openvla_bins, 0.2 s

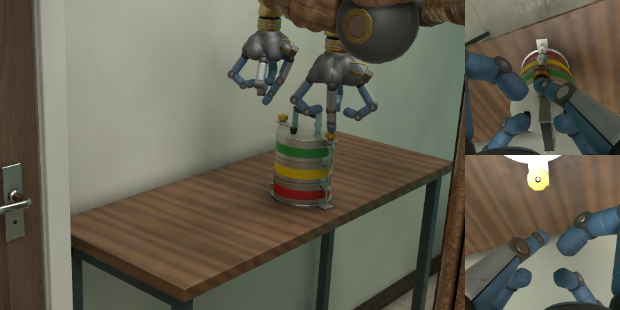R 86 -147 2016, -3 95 32, -97 -11 21, 14, tips 0 0 179, 35 0 132, 0 34 132, -34 0 132. L 234 -67 1828, -3 95 31, -25 30 -92, 11, tips 0 -4 176, 34 0 132, 0 -35 132, -35 0 132. Camera 711, 4 -95 -32

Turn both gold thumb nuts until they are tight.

128 128 128 129 110 122 19 128 128 128 128 128 128 128 128 128 128 128 128 128 128 128 125 196 151 24 128 128 128 128 128 128 128 128 128 128 128 128
